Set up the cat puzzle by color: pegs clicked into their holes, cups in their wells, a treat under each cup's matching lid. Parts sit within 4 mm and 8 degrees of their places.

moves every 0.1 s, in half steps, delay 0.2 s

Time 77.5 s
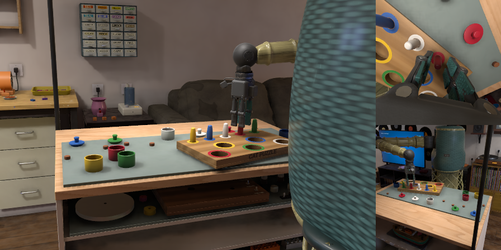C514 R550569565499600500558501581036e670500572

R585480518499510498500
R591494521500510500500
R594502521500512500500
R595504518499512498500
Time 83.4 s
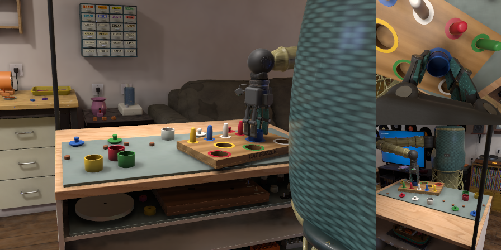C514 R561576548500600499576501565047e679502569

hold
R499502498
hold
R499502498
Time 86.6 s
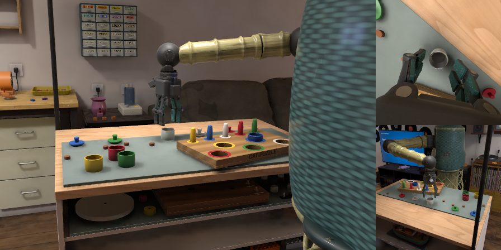C514 R484573571500600499576501565066e604501576

R500536500
R503534500
R503524500
R500512500
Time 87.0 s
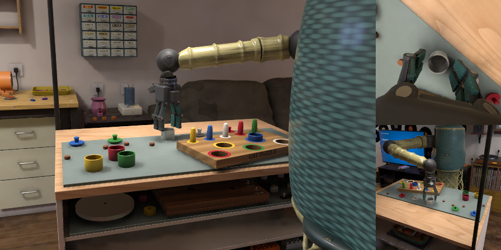C514 R484579571500600499576501565066e604504576

hold
hold
R499500498500500500471
R499500498
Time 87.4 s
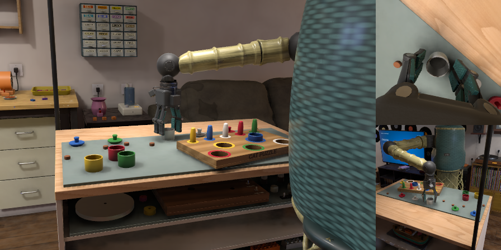C514 R484582571500600499576501565066e604505576

hold
hold
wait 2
R502478499
R505452496
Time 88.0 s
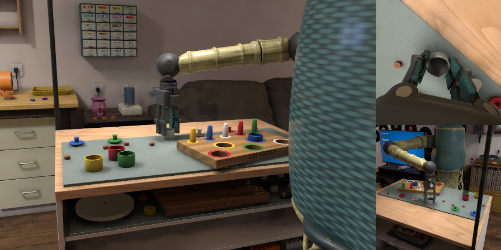C514 R484582571500600499576501565047e603505576

R518428494501502502500
R537418489e540466507
R561426484499502498500
R579444477499502498500
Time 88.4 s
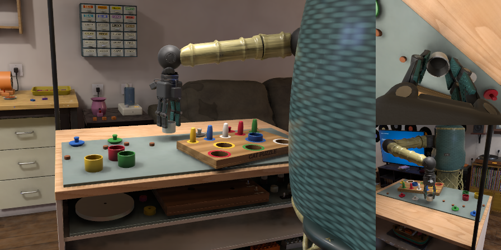C514 R486573570499600500576501565047e606500577

R589460475499504498500
R595476472
R598488473499502498500e594502501
R599496472499502498500
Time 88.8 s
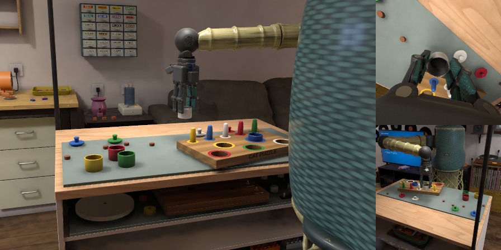C514 R502559566499600500578501563047e622494578

R602502472499502498500
R602500472499502498500
R599500472499504498500
R599502472e598508480
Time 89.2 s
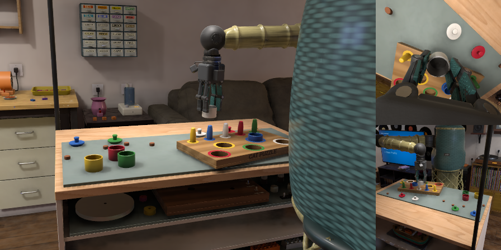C514 R524558560499600500578501562047e644494578

R599502472498502497500e596508477
R601500470498502497500e595510472
R598502470499502498500
R598508470499502498500
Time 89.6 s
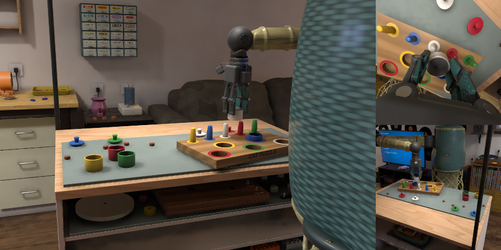C514 R546558554499600500580501560047e665495573

R598512473499502498500
R596520474499502498500
R586534474499504498500
R570546479
